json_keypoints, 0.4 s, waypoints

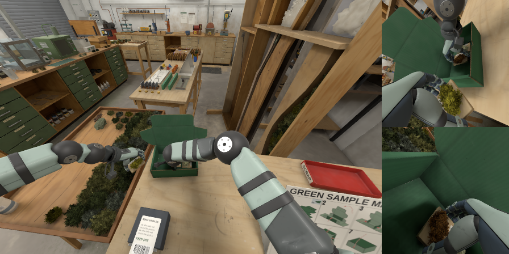R 537 88 30, 1 0 -100, 100 4 1, 68, tips 13 -2 105, 18 78 105, 3 78 105, -10 78 102. L 461 263 126, 1 0 -100, -75 66 0, 67, tips 12 1 104, 17 -79 105, 4 -79 105, -11 -79 102. Base. Head 0 43. Camera 138 3 666, 73 0 -68, 0 -100 0
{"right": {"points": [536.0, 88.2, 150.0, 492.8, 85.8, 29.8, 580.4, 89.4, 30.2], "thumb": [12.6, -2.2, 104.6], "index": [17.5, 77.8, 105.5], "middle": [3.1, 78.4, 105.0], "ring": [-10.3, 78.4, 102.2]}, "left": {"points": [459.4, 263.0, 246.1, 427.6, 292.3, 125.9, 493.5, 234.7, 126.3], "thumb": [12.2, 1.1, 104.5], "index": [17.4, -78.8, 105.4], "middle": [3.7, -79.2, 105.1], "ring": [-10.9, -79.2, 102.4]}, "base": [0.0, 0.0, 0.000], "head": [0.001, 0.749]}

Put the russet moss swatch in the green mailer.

{"right": {"points": [536.2, 88.4, 140.4, 500.5, 86.3, 20.2, 573.1, 89.3, 20.6], "thumb": [12.1, 9.8, 105.6], "index": [17.4, 71.4, 105.8], "middle": [3.2, 75.8, 104.9], "ring": [-10.4, 76.2, 102.4]}, "left": {"points": [459.1, 263.5, 246.3, 433.0, 287.6, 126.1, 487.5, 239.9, 126.5], "thumb": [11.7, -12.9, 105.4], "index": [17.6, -70.9, 106.1], "middle": [3.5, -74.7, 105.1], "ring": [-10.5, -76.4, 102.1]}}
